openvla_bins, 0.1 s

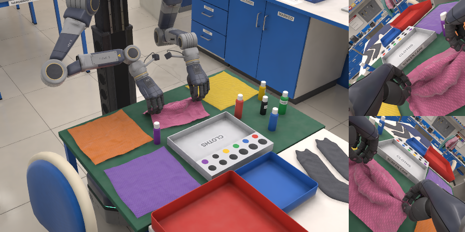R -75 -31 1605, 4 81 59, 66 42 -62, 0, tips 16 46 121, 21 59 125, 4 63 124, -13 58 122, -28 60 109. L 82 -79 1675, -4 84 54, -43 -51 75, 0, tips 16 -47 120, 21 -60 125, 4 -61 124, -12 -58 122, -28 -60 109. Base. Camera 958, 0 -82 -57

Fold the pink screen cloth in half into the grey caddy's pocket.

128 125 125 128 128 128 0 128 128 128 128 128 128 128 128 128 128 128 128 128 128 128 128 124 126 127 128 127 0 128 128 128 128 128 128 128 128 128 128 128 128 128 128 128 128 128 128
